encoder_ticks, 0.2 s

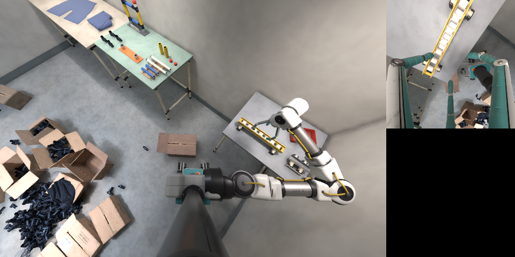R joints 86 96 -68 131 101 -102 -104, 358 -466 212, 0 0 -100, -77 64 0, 100, tips 0 -56 199, 48 28 199, -49 28 200. Torso joints 384. Base. Camera 48 -10 1023, 36 1 -93, 2 -100 -1
3024,3136,1274,3540,3198,887,870,100,0,-56,199,48,28,199,-49,28,200,384,0,0,2048

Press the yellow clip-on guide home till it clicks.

done
